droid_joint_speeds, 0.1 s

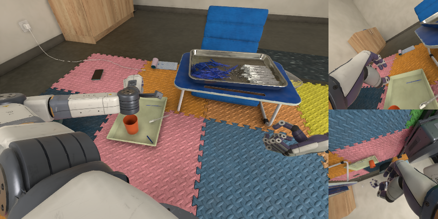R joints 51 23 -41 77 -71 85 -19, 571 4 322, 18 98 0, -70 12 -71, 11, tips 17 28 107, 17 66 108, 6 43 74, -10 40 66, -22 39 60. L joints -35 73 15 129 -6 -77 98, 456 519 286, 43 36 -83, -53 -64 -55, 28, tips 15 -26 125, 23 -68 125, 6 -68 125, -10 -41 65, -22 -40 59. Torso joints 23. Base. Head 42 46. Camera 110 54 735, 51 47 -72, 67 -74 0

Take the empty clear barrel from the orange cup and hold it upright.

[0.00, 0.00, 0.00, 0.00, 0.00, 0.00, 0.00, 0.88, 0.000, 0.000, 0.000, 0.000, 0.000, 0.000, 0.000, 0.000, 0.000, 0.000, 0.000, 0.000, 0.000, 0.000, 0.000, 0.87, -0.41, -1.15, -0.43, -0.51, -0.13, 0.46, 0.71, 0.000, 0.000, 0.000, 0.000, 0.000, 0.000, 0.000, 0.000, 0.000, 0.000, 0.000, 0.000, 0.000, 0.000, 0.000, 0.000, 0.000, 0.000, 0.00, 0.00, 0.00]
